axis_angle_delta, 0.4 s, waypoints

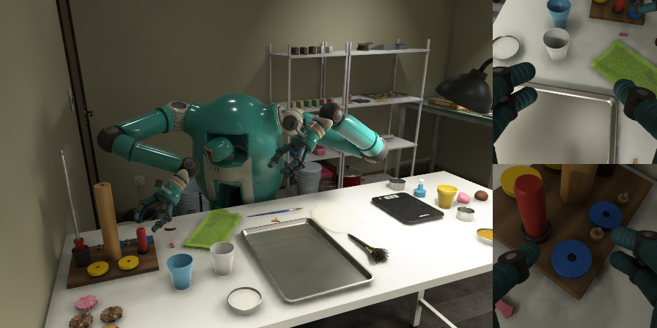R 484 -171 81, 71 -39 -59, -36 -92 18, 59, tips 0 -39 146, 12 38 147, -12 38 147. L 401 250 267, 52 -60 -61, -76 -64 -1, 65, tips 0 42 145, 12 -40 146, -12 -40 146. Base. Camera 1456 418 652, -91 -23 -33, -24 97 -3

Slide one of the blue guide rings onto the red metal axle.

right position: 1.6 -0.9 -5.0; rotation: 0.44 0.81 0.38 0.3; thumb: 0.0 0.0 0.0; index: 0.0 0.1 0.0; middle: 0.0 0.1 0.0
left position: 0.0 0.0 -0.1; rotation: -0.09 0.98 -0.16 0.1; gripper: 6.6; thumb: 0.0 0.0 0.0; index: 0.0 0.0 0.0; middle: 0.0 0.0 0.0
base: 0.0 0.0 0.0
